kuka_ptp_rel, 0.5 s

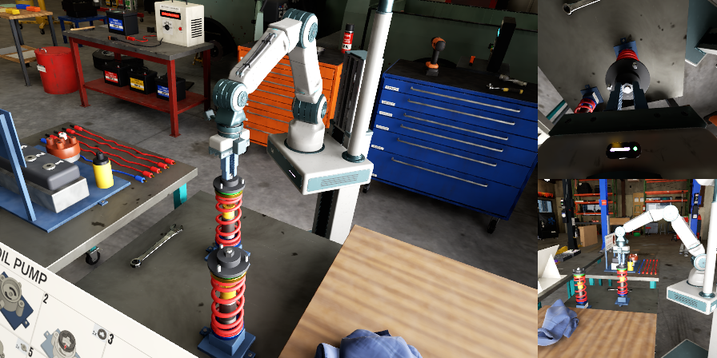R joints -44 29 -8 87 5 64 95, 488 343 318, 0 1 -100, -87 -50 0, 18. Torso joints 517. Base. Camera 773 1217 868, -36 -77 -52, -92 38 7

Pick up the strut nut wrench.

PTP_REL {A1 0.60, A2 -0.51, A3 -0.03, A4 -1.32, A5 -0.12, A6 1.85, A7 -0.73}
GRIP(32.3)
